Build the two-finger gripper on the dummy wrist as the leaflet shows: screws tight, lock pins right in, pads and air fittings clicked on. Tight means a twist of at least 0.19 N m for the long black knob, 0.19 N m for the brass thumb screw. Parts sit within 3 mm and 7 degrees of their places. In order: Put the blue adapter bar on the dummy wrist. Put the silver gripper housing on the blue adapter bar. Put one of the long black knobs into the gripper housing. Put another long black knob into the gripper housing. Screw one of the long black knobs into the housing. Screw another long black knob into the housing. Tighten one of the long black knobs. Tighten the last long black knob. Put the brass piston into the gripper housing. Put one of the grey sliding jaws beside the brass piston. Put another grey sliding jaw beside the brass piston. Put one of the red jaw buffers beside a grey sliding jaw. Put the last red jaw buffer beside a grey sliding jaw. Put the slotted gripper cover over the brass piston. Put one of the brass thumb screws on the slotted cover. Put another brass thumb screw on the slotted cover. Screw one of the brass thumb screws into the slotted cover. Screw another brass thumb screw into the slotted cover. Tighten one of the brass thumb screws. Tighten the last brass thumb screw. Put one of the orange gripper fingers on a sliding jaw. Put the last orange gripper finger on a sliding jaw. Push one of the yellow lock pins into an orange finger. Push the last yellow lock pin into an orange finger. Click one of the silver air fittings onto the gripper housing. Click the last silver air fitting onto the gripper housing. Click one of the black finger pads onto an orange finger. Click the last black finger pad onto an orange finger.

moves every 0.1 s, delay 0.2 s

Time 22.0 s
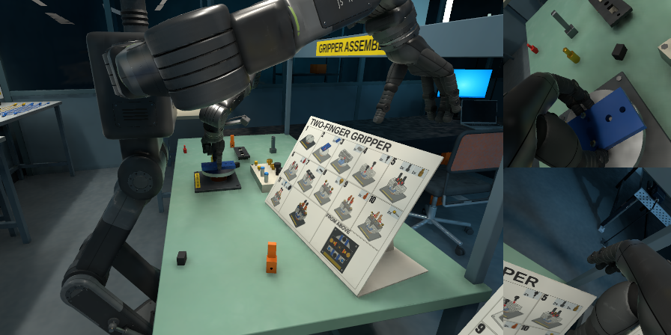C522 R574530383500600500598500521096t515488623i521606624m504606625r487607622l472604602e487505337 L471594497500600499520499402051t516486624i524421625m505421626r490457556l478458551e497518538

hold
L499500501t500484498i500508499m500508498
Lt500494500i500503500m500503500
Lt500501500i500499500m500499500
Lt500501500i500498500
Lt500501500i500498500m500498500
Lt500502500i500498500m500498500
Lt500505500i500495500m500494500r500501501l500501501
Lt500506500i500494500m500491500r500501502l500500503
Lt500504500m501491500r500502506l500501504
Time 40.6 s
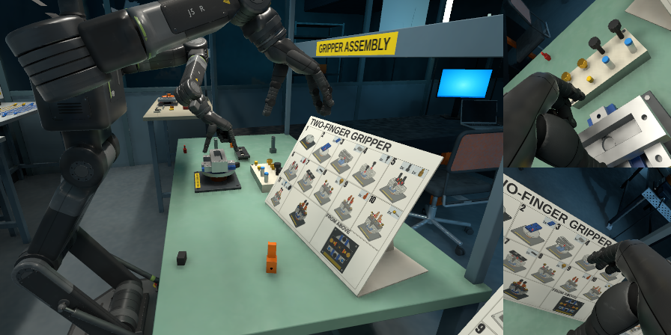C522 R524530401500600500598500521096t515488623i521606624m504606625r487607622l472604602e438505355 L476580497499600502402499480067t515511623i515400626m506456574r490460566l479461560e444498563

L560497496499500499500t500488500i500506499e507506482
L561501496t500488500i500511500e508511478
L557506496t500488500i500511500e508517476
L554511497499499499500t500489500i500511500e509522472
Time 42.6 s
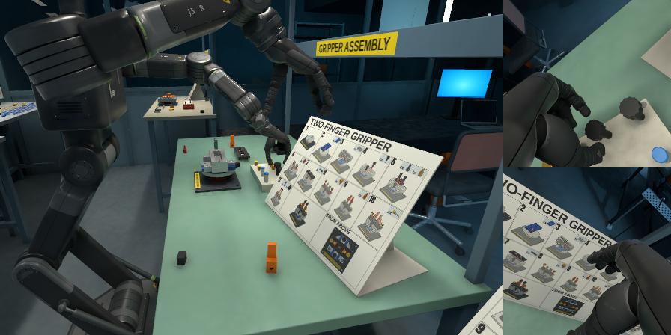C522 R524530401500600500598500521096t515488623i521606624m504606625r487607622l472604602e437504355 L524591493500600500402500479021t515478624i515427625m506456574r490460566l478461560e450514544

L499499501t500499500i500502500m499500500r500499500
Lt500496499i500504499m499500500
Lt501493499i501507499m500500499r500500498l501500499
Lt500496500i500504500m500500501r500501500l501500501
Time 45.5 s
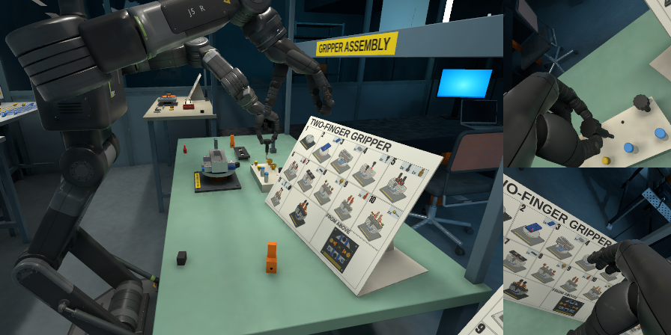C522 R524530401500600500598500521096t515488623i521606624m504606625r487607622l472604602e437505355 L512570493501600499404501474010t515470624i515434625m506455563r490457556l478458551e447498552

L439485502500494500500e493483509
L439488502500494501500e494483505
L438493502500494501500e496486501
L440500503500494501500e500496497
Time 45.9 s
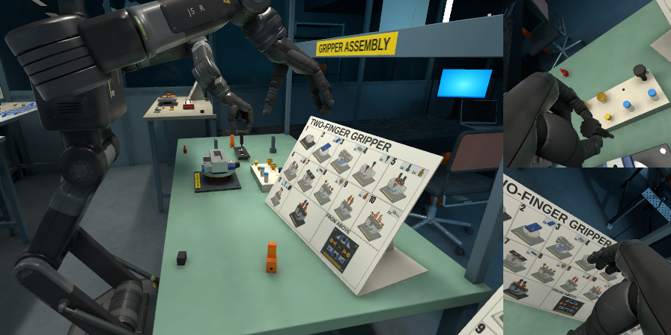C522 R524530401500600500598500521096t515488623i521606624m504606625r487607622l472604602e437505355 L489563494502600499406501466010t515470624i515434625m506455563r490457556l478458551e444490559

L446513503500494501500e504505491
L455524502500494501500e508513487
L471532501500496501500e509519484
L484529501500497500500
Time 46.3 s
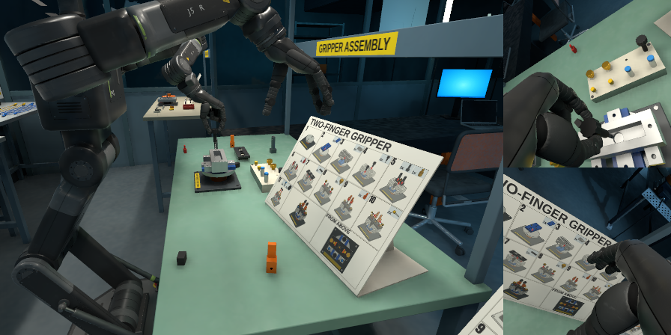C522 R524529401500600500598500521096t515488623i521606624m504606625r487607622l472604602e438504355 L467563494502600499409501459010t515470624i515434625m506455563r490457556l478458551e443487558

L493519501
L497508501
hold
hold
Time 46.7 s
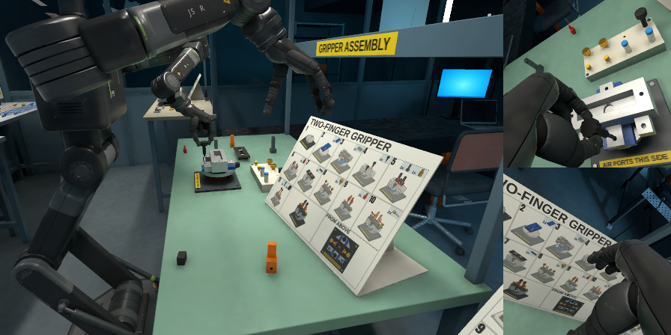C522 R524530400500600500598500521096t515488623i521606624m504606625r487607622l472604602e438505355 L459574494502600499411501454010t515470624i515434625m506455563r490457556l478458551e446494554

hold
hold
L499501501500501501500t500488497
L499502501
L498503502
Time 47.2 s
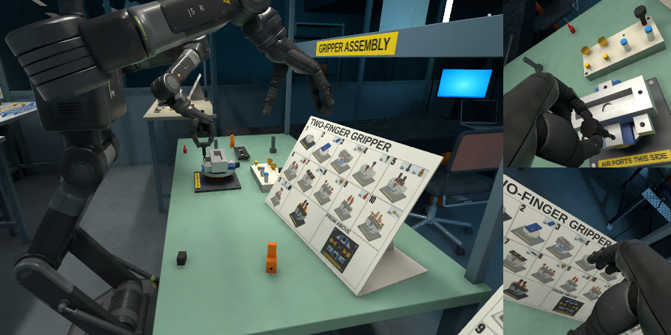C522 R524530401500600500598500521096t515488623i521606624m504606625r487607622l472604602e438505355 L459575494502600499411501454010t515470624i515434625m506455563r490457556l478458551e446494554

L498502501
L498502501
L499501501
hold
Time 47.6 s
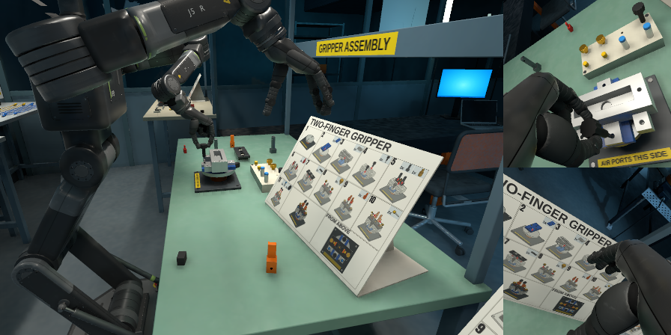C522 R524530401500600500598500521096t515488623i521606624m504606625r487607622l472604602e438505355 L459576494501600499411500455010t515470624i515434625m506455563r490457556l478458551e447495554

hold
hold
L499501500
L499502500
hold
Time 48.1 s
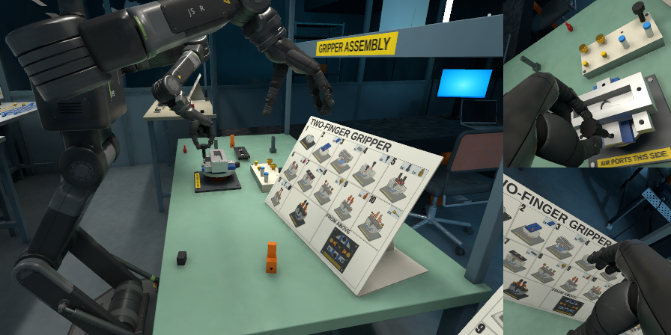C522 R524530401500600500598500521096t515488623i521606624m504606625r487607622l472604602e438505355 L459576494501600499411500455010t515470624i515434625m506455563r490457556l478458551e447495554

L499500501
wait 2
L499501501
L499502501
L499504501
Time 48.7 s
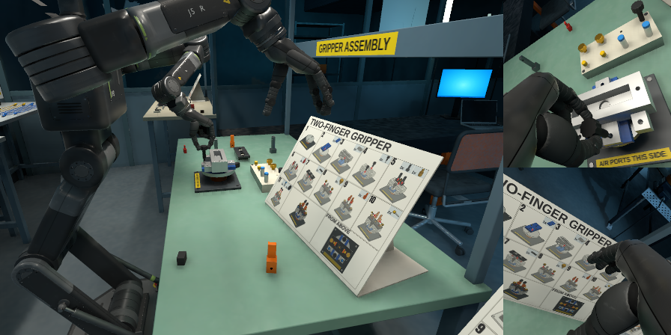C522 R524530401500600500598500521096t515488623i521606624m504606625r487607622l472604602e438505355 L459577494501600499411500455010t515470624i515434625m506455563r490457556l478458551e447496554

L499505501
L499506501
L499505501
L499504501
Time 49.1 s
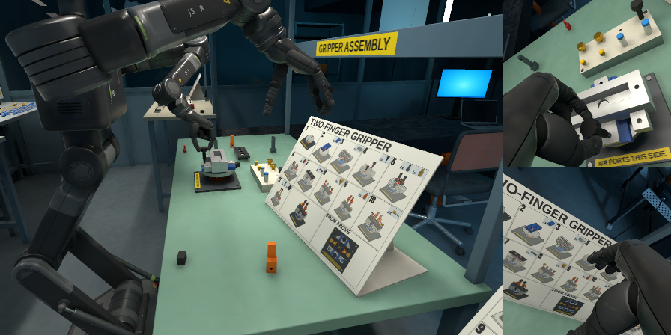C522 R524530401500600500598500521096t515488623i521606624m504606625r487607622l472604602e438505355 L459579494501600499411500455010t515470624i515434625m506455563r490457556l478458551e447497554

L499503501
hold
hold
hold
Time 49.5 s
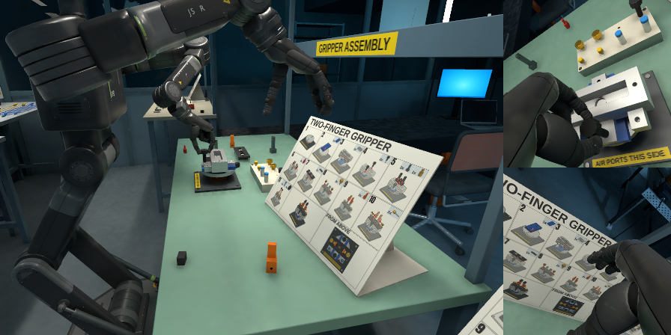C522 R524530401500600500598500521096t515488623i521606624m504606625r487607622l472604602e438505355 L459581494501600499411500455010t515470624i515435625m506455563r490457556l478458551e447499553

L499500501499517500500e496505519
L499500502499534501500
L499499502499544501500
L499500502499545500500
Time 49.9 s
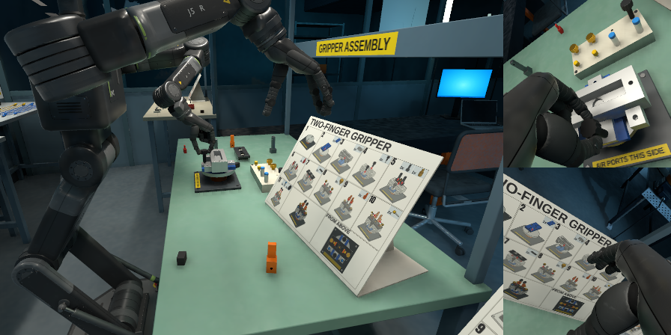C522 R524530400500600500598500521096t515488623i521606624m504606625r487607622l472604602e438504355 L459581494500600498405500468010t515470624i515435625m506455563r490457556l478458551e447499555

L499499501499545500500e480485535
L499499501500546500500
L499499501500546500500e482478521
L499499501499542500500
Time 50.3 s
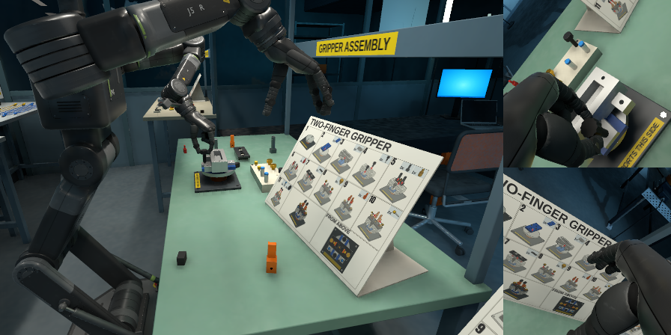C522 R524530401500600500598500521096t515488623i521606624m504606625r487607622l472604602e438505355 L459581494498600499406499534010t516470624i515435625m506455563r490457556l478458551e438494573

L499499501499528500500
L499499501499513500500
hold
hold
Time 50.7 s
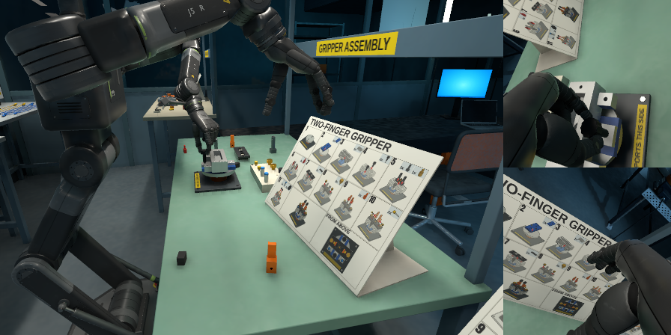C522 R524530401500600500598500521096t515488623i521606624m504606625r487607622l472604602e438505355 L459581494498600499426499568010t516470624i515435625m506455563r490457556l478458551e435488576

Lt499487496
Lt499493498i501506499
Lt501500500i500501500
L499500501500501500500t500501500i500499500
Lt500502500i500499500
Lt500502500i500498500
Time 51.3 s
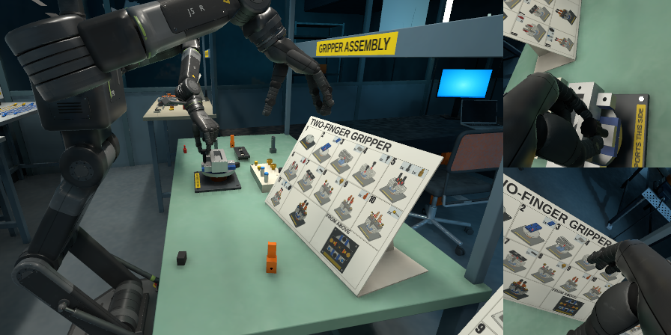C522 R524530401500600500598500521096t515488623i521606624m504606625r487607622l472604602e438505355 L459581494498600499427499569012t516471624i515434625m506455563r490457556l478458551e434487576

Lt500503500i500497500
L500493500500499500500t499506500i500495500m500501504r500502504l500501503
L504482499500498500500m500500506r500501504e497481494
L515474496500494499500t499505500i500496500m500500506r500502507l501502506e497472487
L530473493500490499500t500504500m500500506l500501503
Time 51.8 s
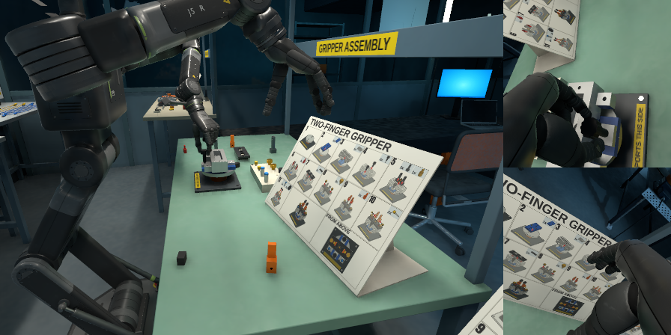C522 R524530401500600500598500521096t515488623i521606624m504606625r487607622l472604602e438505355 L459581494497600499427499569017t516475624i515430625m506455564r490457556l478458551e434487576

L544480490500486499500m500501505r500500504l500500503
L554488488500484500500t500501500m500501504r500500502l500500502
L557497488500484500500m500500502r500500502
L557502488501484499500m500500501e520523477
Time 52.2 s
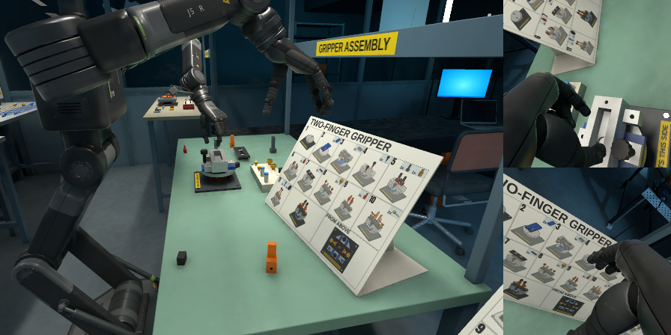C522 R524530400500600500598500521096t515488623i521606624m504606625r487607622l472604602e438505355 L470572492498600499420499560024t515480624i515426625m506456572r490459563l478460556e434477569

L558505488501483498500m500500501r500500502l501500501e522540484
L556507488500483499500r500501501e521549486
L556509489500483499500e519545477
L555512488501484499500l500501501
